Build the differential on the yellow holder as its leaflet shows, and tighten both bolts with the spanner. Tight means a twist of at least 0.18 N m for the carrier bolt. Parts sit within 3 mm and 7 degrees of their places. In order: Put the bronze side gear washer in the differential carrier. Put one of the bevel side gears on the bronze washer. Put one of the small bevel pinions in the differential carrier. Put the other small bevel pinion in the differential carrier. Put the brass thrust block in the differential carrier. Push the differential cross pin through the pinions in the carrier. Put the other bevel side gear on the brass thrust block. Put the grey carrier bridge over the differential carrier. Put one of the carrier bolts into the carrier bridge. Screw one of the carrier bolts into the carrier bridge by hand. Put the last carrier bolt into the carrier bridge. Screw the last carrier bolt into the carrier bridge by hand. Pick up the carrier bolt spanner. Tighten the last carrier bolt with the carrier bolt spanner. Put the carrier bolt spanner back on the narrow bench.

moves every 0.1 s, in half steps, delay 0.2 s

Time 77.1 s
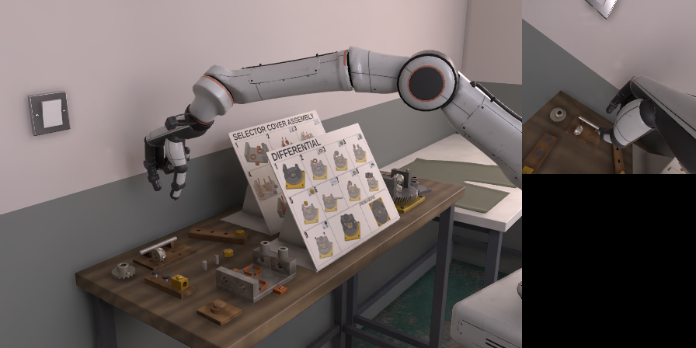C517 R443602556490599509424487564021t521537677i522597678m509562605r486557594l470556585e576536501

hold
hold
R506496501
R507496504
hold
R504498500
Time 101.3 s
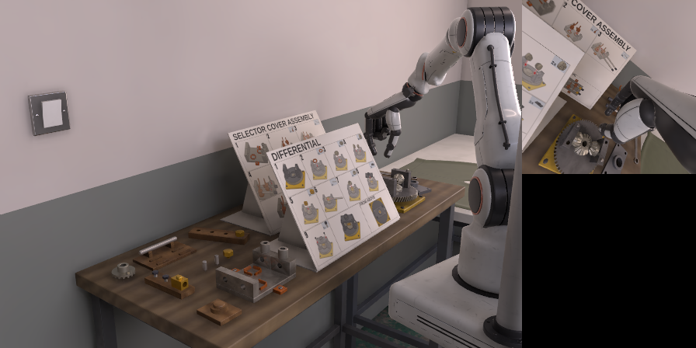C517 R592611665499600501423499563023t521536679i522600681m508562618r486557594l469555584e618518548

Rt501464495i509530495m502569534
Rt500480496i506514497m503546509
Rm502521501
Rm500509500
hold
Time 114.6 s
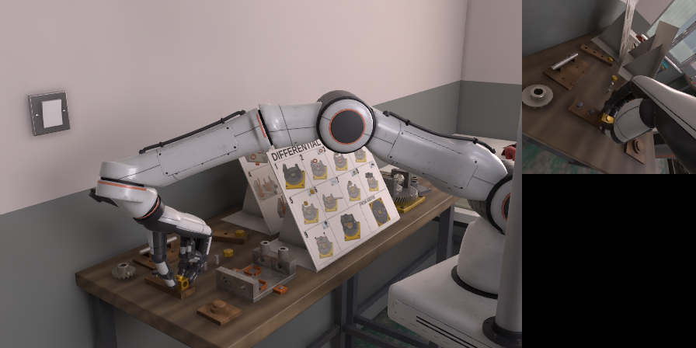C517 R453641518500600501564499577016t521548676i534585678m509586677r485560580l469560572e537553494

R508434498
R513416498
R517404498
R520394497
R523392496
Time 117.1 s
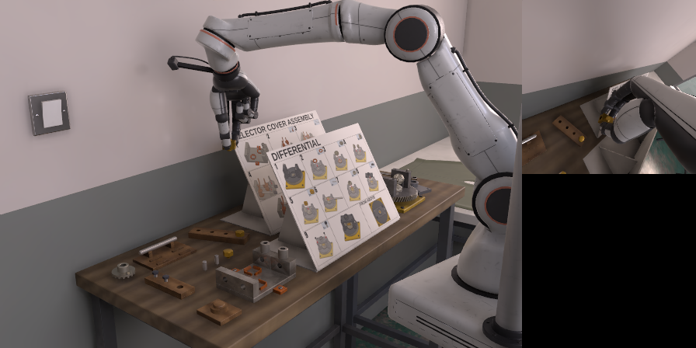C517 R483583597501600499510501599016t521548676i534585678m509586677r485560580l469560572e576515518

R577496581501480503500
R581496578501480503500
R582496574502480501500
R582496572502482501500
R583498573504482502500
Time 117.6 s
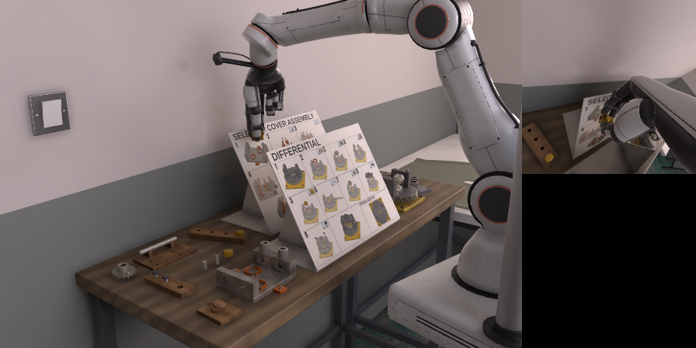C517 R500583617500600499493501600016t521548676i534585678m509586677r485560580l469560572e589510521

R584498571504480502500
R590496565502480501500
R594496558502480501500
R598498551502480501500
R600496546502480501500
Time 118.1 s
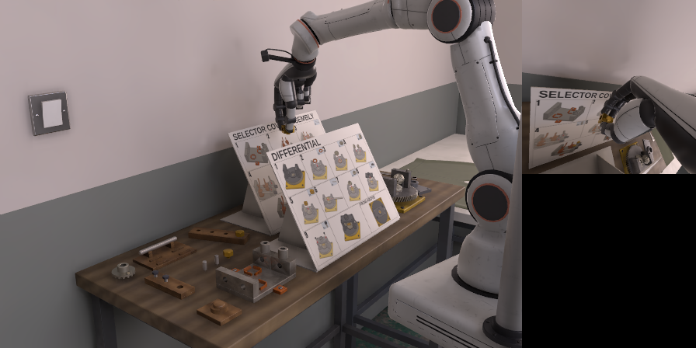C517 R523583636500600499474501596016t521548676i534585678m509586677r485560580l469560572e599508524

R601496544499480502500
R600498543500480500500
R602500542500480500500
R603498538500480500500
R607498533502480501500
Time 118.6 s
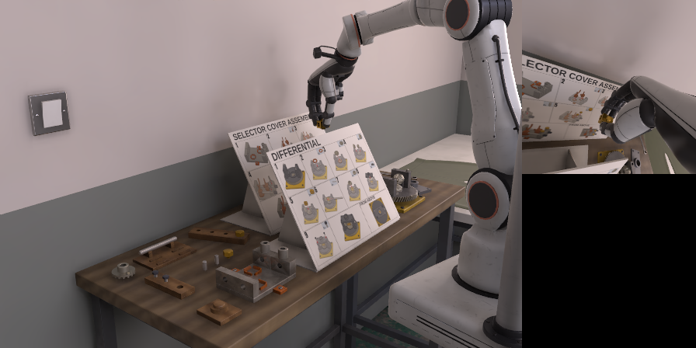C517 R550583649500600499455500589016t521548676i534585678m509586677r485560580l469560572e606508527

R605496525502478501500
R605498521500478500500
R608500520498478499500t501513497i499491497m500494499r500501499
R609500518498476499500
R598500517500478500500
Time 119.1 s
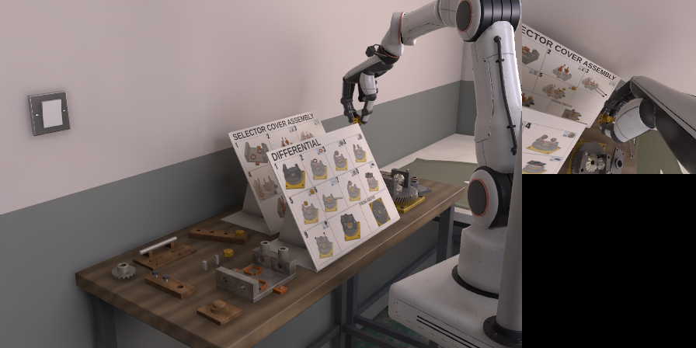C517 R578583658500600500437500578016t521548676i534585678m509586677r485560580l469560572e614510534

R563500509500486500500
hold
hold
R497498496
hold
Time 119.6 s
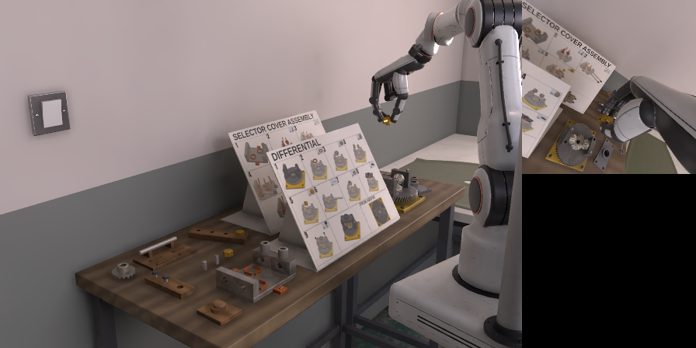C517 R595583661499600500427499569016t521547677i534584678m509586678r486561579l469560572e618513539

hold
hold
R497498496
hold
hold
hold
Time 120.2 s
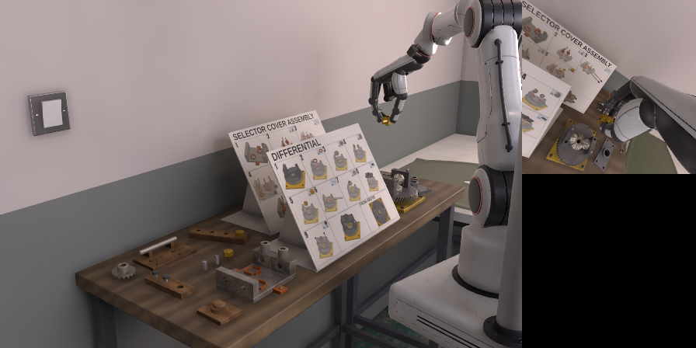C517 R595584661500600500428500569016t521547677i534584678m509586678r486561579l469560572e618513539

R538518505500494500500
R571544511501488498500
R568576510500488500500
R537592504
R514600499t503514496m499494497
R504590497
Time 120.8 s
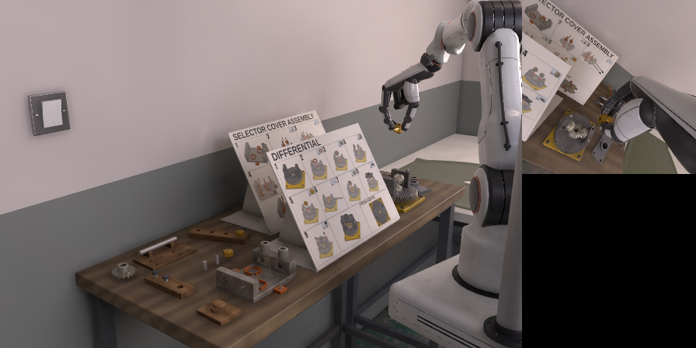C517 R606596663500600500423500564016t521547677i534584678m509586678r486561579l469560572e623517546

R500568496
R499540497
R499516497
hold
hold
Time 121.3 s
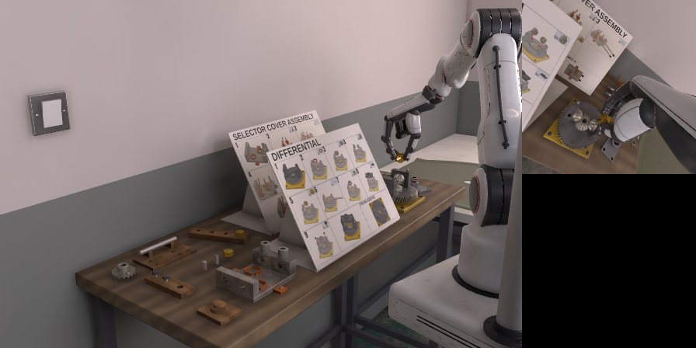C517 R607615664500600500423500564016t522547677i534584678m509586678r486561579l469560572e623519549

hold
hold
R490502485
R479508475502500501500
R471516466504500502500
R470524463
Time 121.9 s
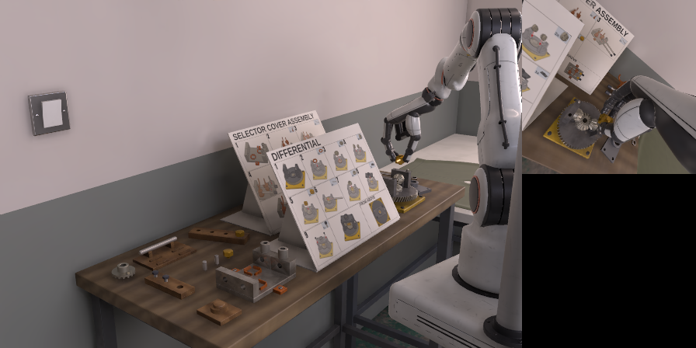C517 R606616662500600500423500564016t522547677i534584678m509586678r486561579l469560572e622518547

R481530476
R494532490
R501524498
R501512498
hold
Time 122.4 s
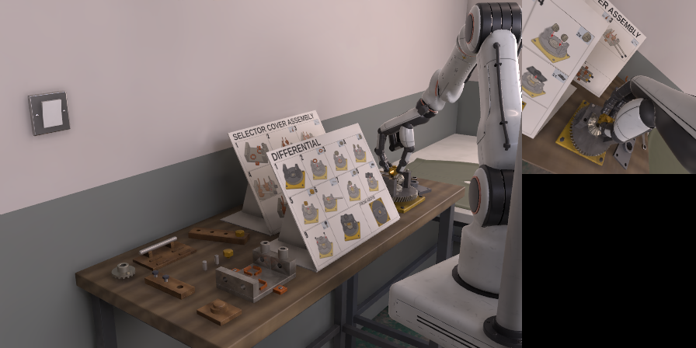C517 R601624657499600501423499564016t522547677i534584678m509586678r486561579l469560572e621517546

hold
hold
R501500498
R501504498
R499508497
R499508497
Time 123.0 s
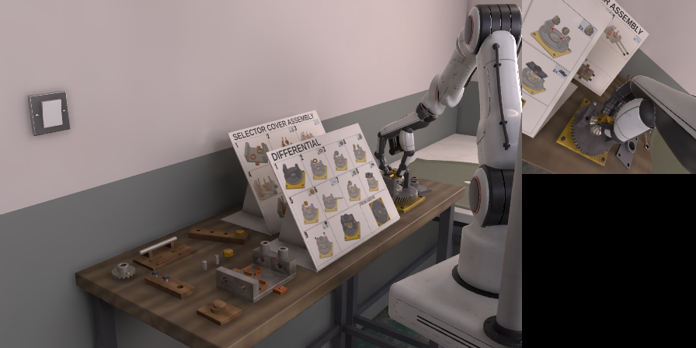C517 R601626657499600501423499564016t522547677i534584678m509586678r486561579l469560572e621517546

R499508497502500501500
R499496497
R498494495500500500500
hold
hold
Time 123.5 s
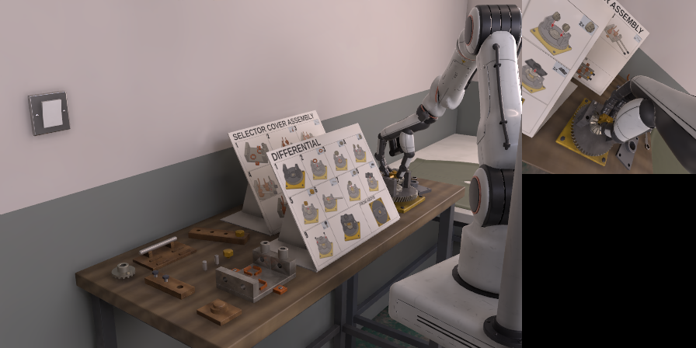C517 R601626657499600502423498564016t522547677i534584678m509586678r486561579l469560572e621517546

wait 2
R499496497
R500494500
R502494501t501514496m500495498
hold
R503496499
hold
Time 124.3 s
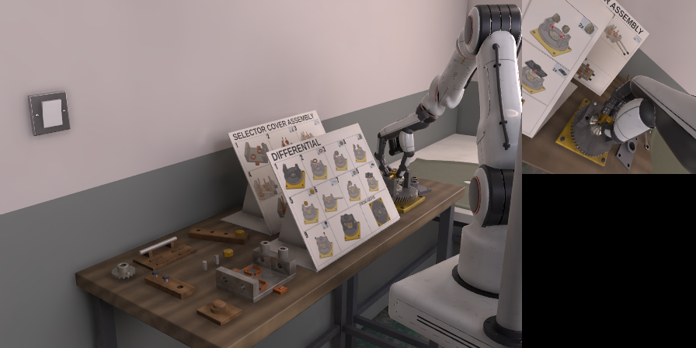C517 R601626657499600502423498564016t521547677i534584678m509586678r486561579l469560572e621517546

hold
hold
R499500497
R499504497
R499508497500502500500
R501510498
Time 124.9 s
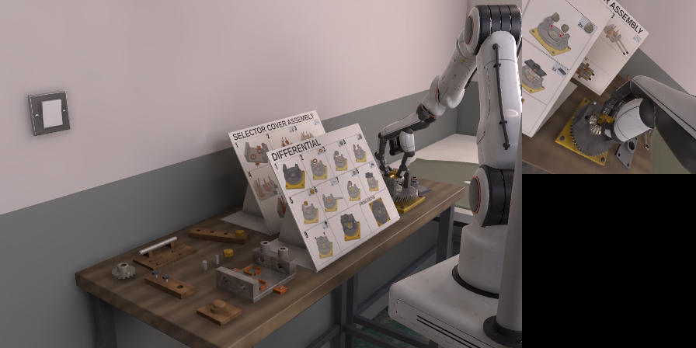C517 R601626657499600502423498564016t521547677i534584678m509586678r486561579l469560572e621517547

R501496498500500500500
hold
hold
hold
hold
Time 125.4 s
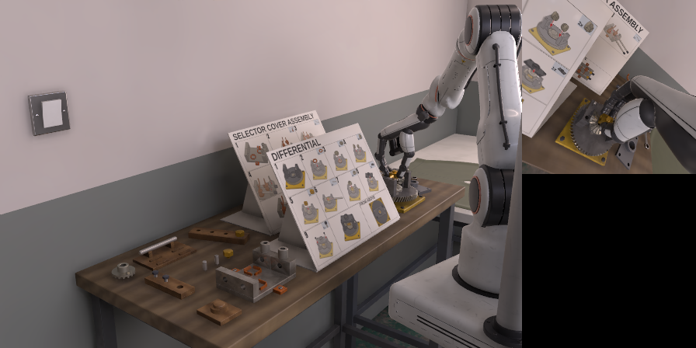C517 R601626657499600502423498564016t521547677i534584678m509586678r486561579l469560572e621517547

hold
R501494498
R499492497501500498500
hold
R497496494
hold
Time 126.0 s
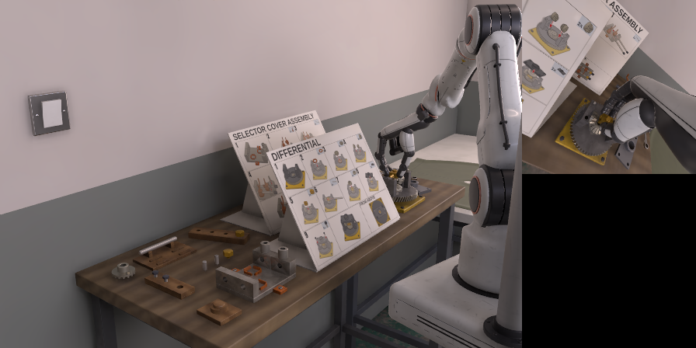C517 R601625657500600502423499564016t521547677i534584678m509586678r486561579l469560572e621517546

hold
hold
R501500498
R501506498
R501508498
R499510497
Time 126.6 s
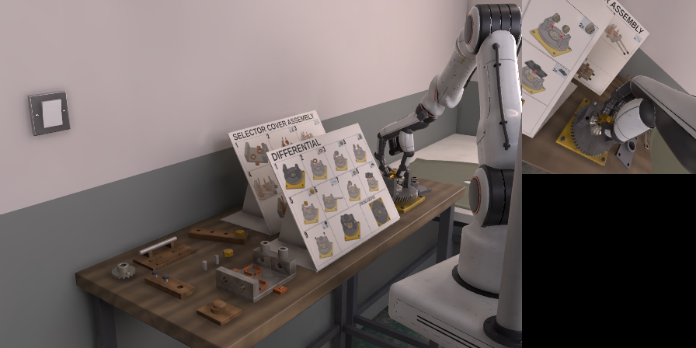C517 R601626657500600502423499564016t521547677i534584678m509586678r486561579l469560572e621517546

R499508497
R499508497
R499508497
R499508497499498502500
R501508498
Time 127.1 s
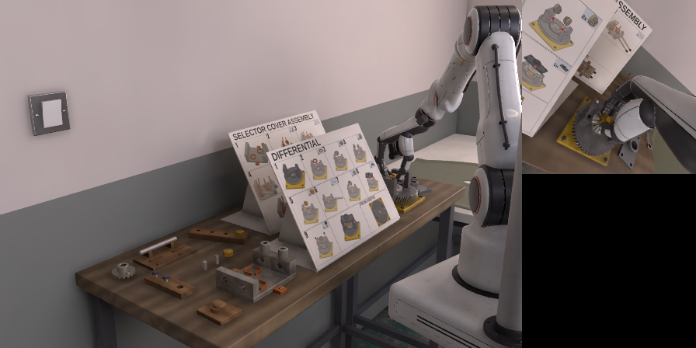C517 R601629657500600502423499564016t521547677i534584678m509586678r486561579l469560572e621518547

R502510496
R500506496
hold
R499498497
hold
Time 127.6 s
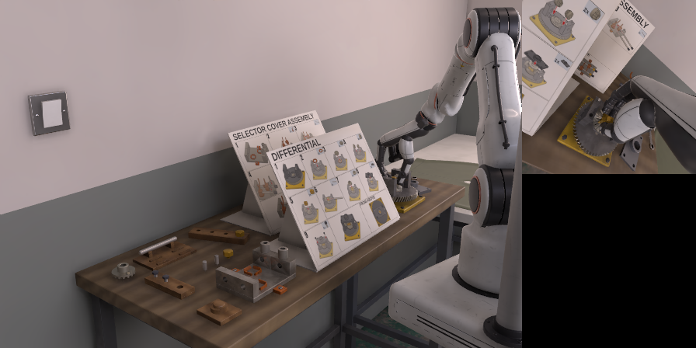C517 R601631657499600501423498564016t521548677i534584678m509586678r486561579l469560572e622518549

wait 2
Rt503514496
hold
Rt502508498i499496499m500497499
Rt500501500i500499500m500499500
Rt500499500i500501500m500501500
Rt500498500i500501500m500502500
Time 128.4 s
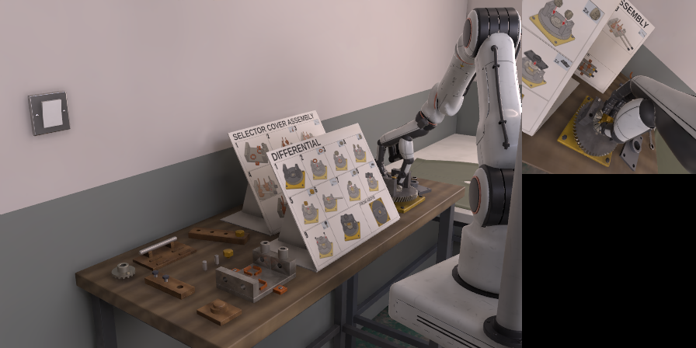C517 R601631657499600501423498564018t521546677i534585678m509587678r486561579l469560572e622519549

Rt500498500i500502500m500502500
Rt500498500i500503500m500503500
Rt500497500i500506500r500499502l500499502
Ri500504500r500497509l501497507
Rm500501500r500499507l501498505
Ri499500500r500499504l501498507
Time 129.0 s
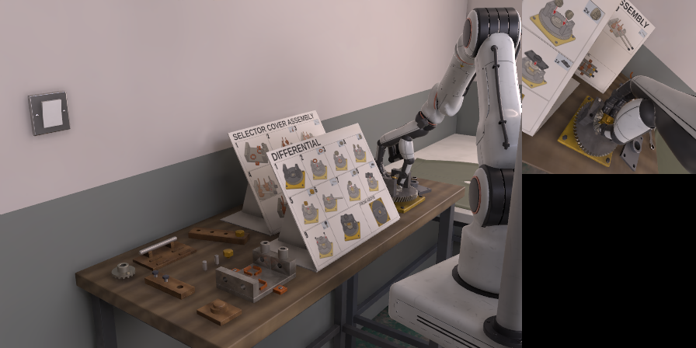C517 R601631657499600501423499564026t521543677i534590678m509590678r486560581l468559574e622519549

Rr500500503l500500504
Rl500500502
Rr500500503l501500502
Rr500500503
Rr500500503
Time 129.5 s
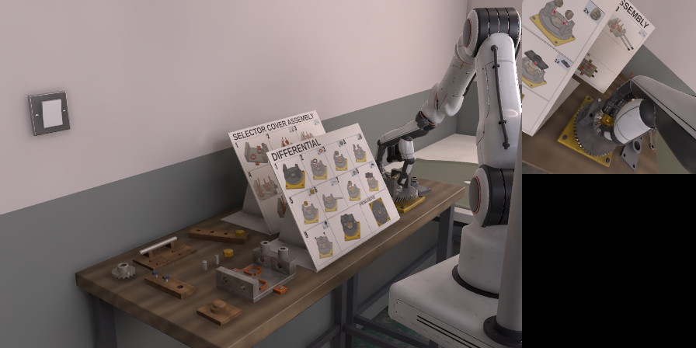C517 R601631657499600501423499564028t521542677i533591678m509591678r486558590l469557582e622519549

R499492497r500499502l500499501
R499482497r500499502l500499501
R501464498t500501500i500499500m500499500
R501442498l501500501
R501420498
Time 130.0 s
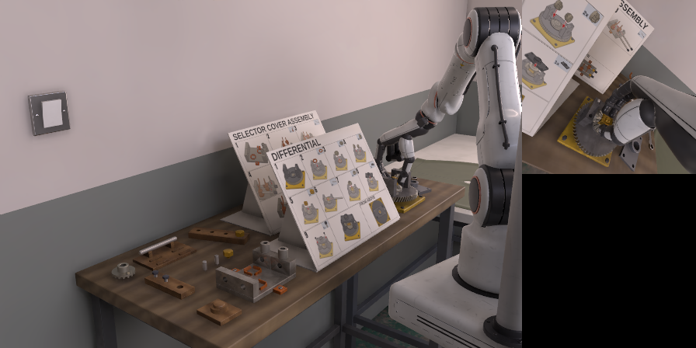C517 R601629657499600501423498564028t521542677i533591678m509591678r486557593l469556584e621517547

R501400498
R501394498
R501390498
R498388499
R498388499
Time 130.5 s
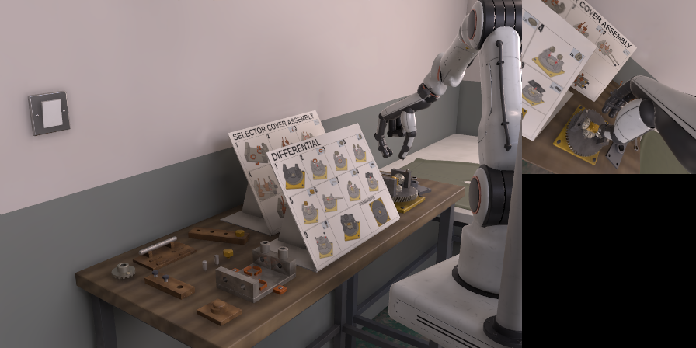C517 R601605657499600502423498564026t521543677i533590678m509590678r486557594l470556585e621513539

R491392495500500500500t500501500i500499500m500499500
R479396489502500501500
R456414476504500502500
R430442462505500503500
R410468451507500504500
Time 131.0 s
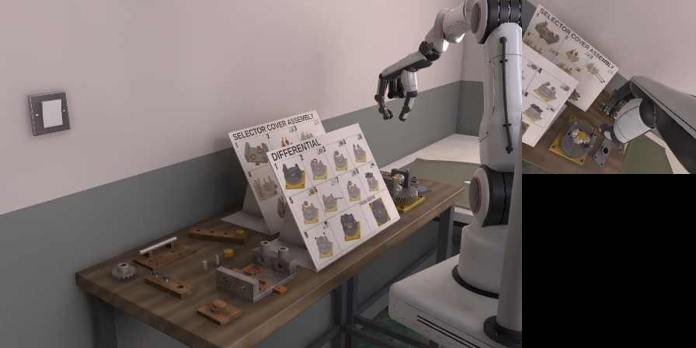C517 R598576655499600503423497564024t521544677i533589678m509589678r486557594l470556585e619509532

R403486447509500505500
R405496448510500507500
R405500448509500509500
R403498447509500509500
R402498449510500507500
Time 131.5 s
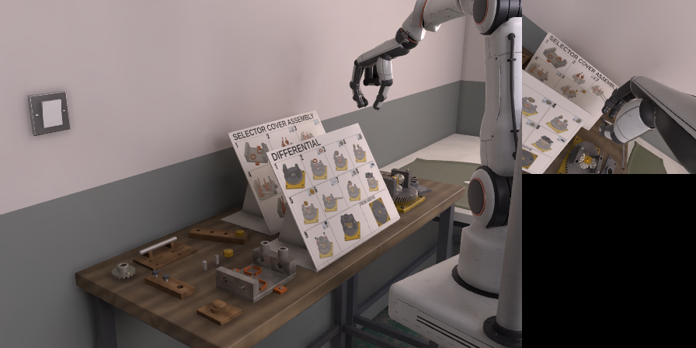C517 R573570643494599511424489564024t521544677i533589678m509589678r486557594l470556585e615504515

R404500450508498507500
R403500447507498508500
R405500448507500508500
R406500447505500507500
R407498449502500508500
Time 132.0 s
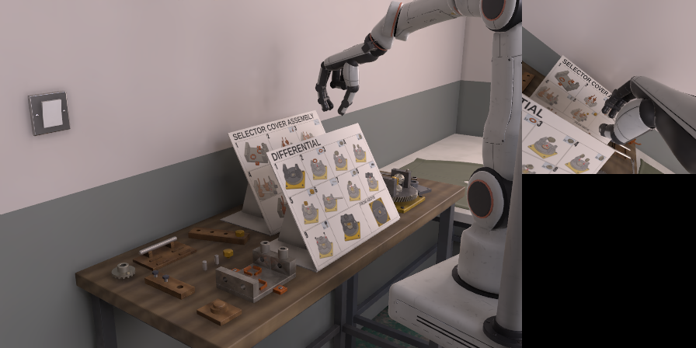C517 R545570629488598518424479562024t521544677i533589678m509589678r486557594l470556585e615503503

R405498448501500507500
R406500447501498507500
R408500448501498507500
R407498449501500507500
R403498447501500507500
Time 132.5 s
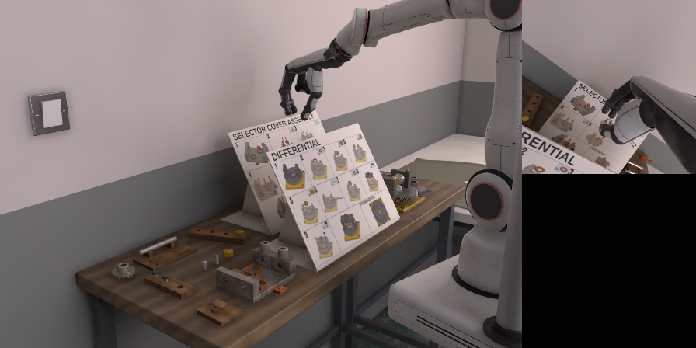C517 R519570615483597520426474562024t521544677i533589678m509589678r486557594l470556585e615503501

R405498448499498506500
R404500446
R406500447
R404498446499500502500
R408498448497500501500
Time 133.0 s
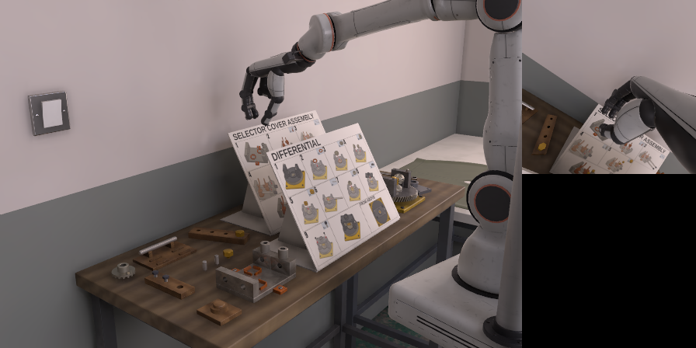C517 R490570599480596519426472562024t521544677i533589678m509589678r486557594l470556585e609503505

R406500447497500501500
R407500445497500501500
R409498446496500498500
R409500446
R408504448497500501500
